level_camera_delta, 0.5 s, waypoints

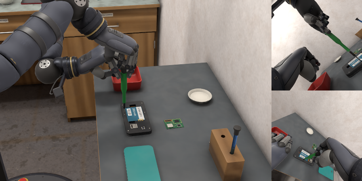R -33 468 779, 4 100 -5, 99 -3 12, 2, tips 16 35 124, 16 59 125, 6 45 63, -10 43 56, -22 42 50. L -34 526 894, 85 49 19, -51 86 6, 0, tips 21 -44 80, 18 -48 125, 6 -43 74, -10 -40 67, -22 -39 60. Base. Camera 1489, 0 56 83, 100 1 0

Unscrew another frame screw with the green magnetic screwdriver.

R500502501501429501498t502518493i503481492m500500500r500499500l500500500 L501500500500500500500t500500499i500500500m500500500r500500500l500500500 B500500500
